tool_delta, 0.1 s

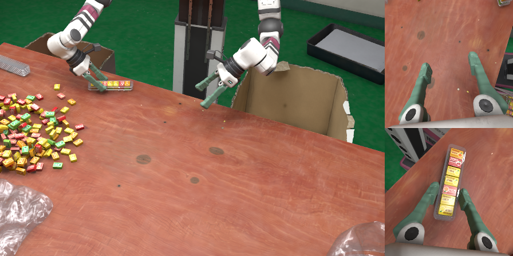R -275 1003 1406, 63 78 4, 7 0 -100, 43. L 84 886 1201, -66 75 -10, -16 0 99, 80. Camera 1029, 4 65 76, 100 -6 0

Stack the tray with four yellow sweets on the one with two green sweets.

R500500501500500500519 L500500500
